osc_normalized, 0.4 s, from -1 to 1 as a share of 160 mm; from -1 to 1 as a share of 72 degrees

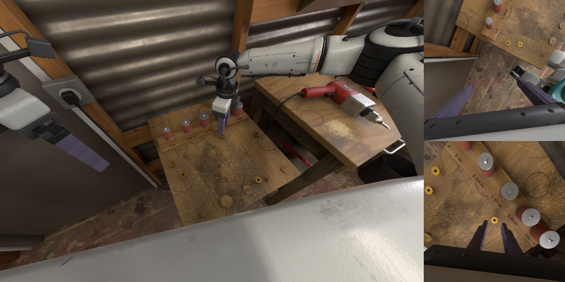R 510 -141 826, -1 0 -100, 82 -57 -1, 39. L 370 250 989, 0 0 -100, -64 -77 0, 128. Base. Head -12 55. Camera 141 -15 1276, 56 -12 -82, -21 -98 0

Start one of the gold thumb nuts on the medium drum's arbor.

[0.002, -0.004, -0.338, 0.000, 0.000, 0.000, 0.39, 0.000, 0.000, 0.000, 0.000, 0.000, 0.000, -1.00, 0.000, 0.000, 0.000, 0.000, 0.000]
